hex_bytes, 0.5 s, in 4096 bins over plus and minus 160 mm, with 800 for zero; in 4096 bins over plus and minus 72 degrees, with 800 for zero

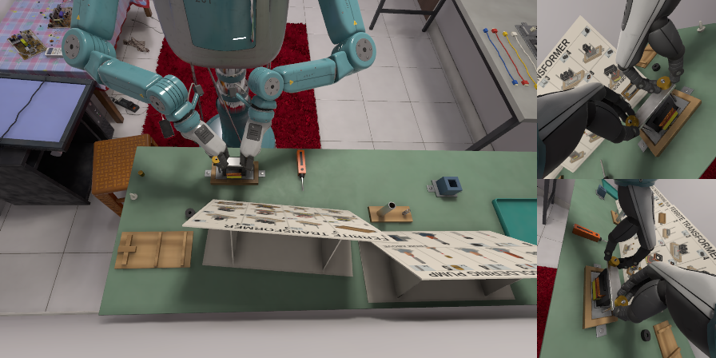R -112 659 369, 0 100 0, 78 0 -62, 19, tips 15 27 125, 24 60 126, 6 62 126. L -17 659 371, 0 100 0, 20 0 98, 18, tips 15 -30 125, 24 -63 125, 7 -62 125. Base. Camera 1558, 5 90 42, 100 -6 0

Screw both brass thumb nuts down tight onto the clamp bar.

7FD8017F78017FF910FFF83B9DC7127D573279C7F273278C80D8058007FB7FF910FFB8276E97617EC8A07C07F68847C1800800800
